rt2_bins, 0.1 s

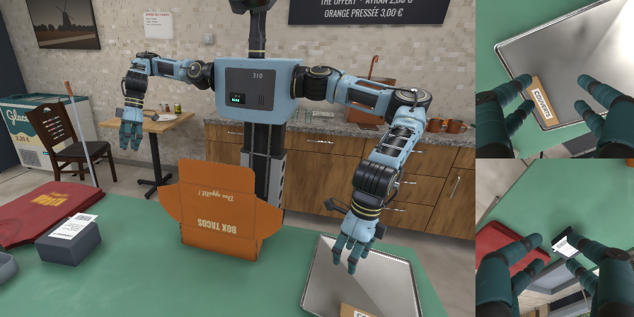R 401 -332 1047, 35 0 -94, 47 87 17, 28, tips 18 -22 131, 19 22 131, -19 22 131, -19 -22 131. L 444 420 903, -1 -1 -100, -93 38 1, 52, tips 19 34 131, 19 -34 131, -19 -34 131, -19 34 131. Base. Camera 967 349 1364, -83 -38 -41, -42 91 2

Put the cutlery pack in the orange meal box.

0 128 128 128 128 128 128 192 128 128 128 128 128 128 128 128 128 128 128 128 139 141 117 128 128 143 134 128 128 128 128 128 128 128 128 128 128 128 128 128 128 128
